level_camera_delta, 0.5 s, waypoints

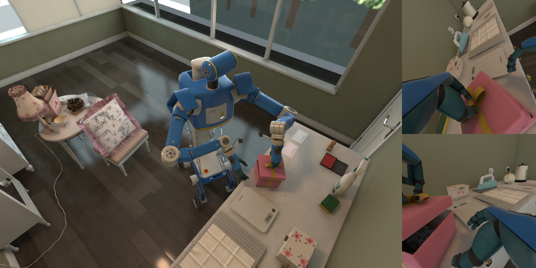R 266 1097 662, 70 71 -8, -11 1 -99, 72, tips 15 3 124, 21 90 125, 4 90 125. L 401 1004 649, 13 99 6, 6 -7 100, 3, tips 15 -34 124, 16 -61 125, 7 -44 63. Base. Camera 2028, 0 75 66, 100 0 0

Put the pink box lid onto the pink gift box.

R500500500t500500500i500500500m500500500 L500503501501500500497t501490497i501509497m500500500 B500500500
